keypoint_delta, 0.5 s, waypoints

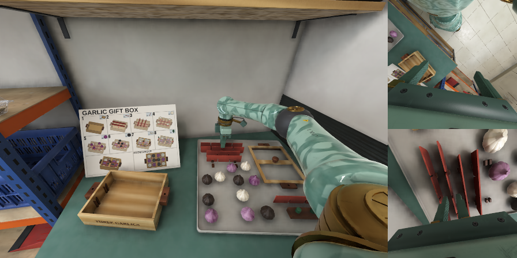R 148 469 610, 1 100 0, -3 0 -100, 19. L -260 118 -22, 0 100 0, -76 0 -65, 110. Base. Head -40 32. Camera 535, 0 53 85, 100 0 0

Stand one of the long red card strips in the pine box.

R501523500500500500500500500 L501500500 B500500500
